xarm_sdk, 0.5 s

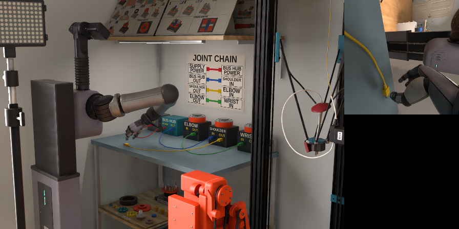R 310 -18 908, 1 63 -78, -100 2 0, 17, tips 12 19 104, 13 60 105, 5 37 62, -8 33 55. Base. Camera -1001 -1725 1401, 67 72 -17, 73 -68 0
arm.set_servo_cartesian([310.0, -17.8, 908.4, -179.8, 38.7, -90.8])
arm.set_gripper_position(175)
arm.move_thumb(12.4, 19.0, 104.2)
arm.move_index(12.5, 59.6, 105.2)
arm.move_middle(5.0, 36.9, 62.2)
arm.move_ring(-8.1, 33.5, 55.3)
base.move(0.0, 0.0, 0.0)

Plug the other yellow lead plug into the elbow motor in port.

arm.set_servo_cartesian([311.1, 11.7, 873.8, -179.9, 38.7, -93.1])
arm.set_gripper_position(177)
arm.move_thumb(12.4, 18.8, 104.2)
arm.move_index(12.4, 59.6, 105.2)
arm.move_middle(4.8, 37.0, 61.7)
arm.move_ring(-8.1, 33.5, 55.4)
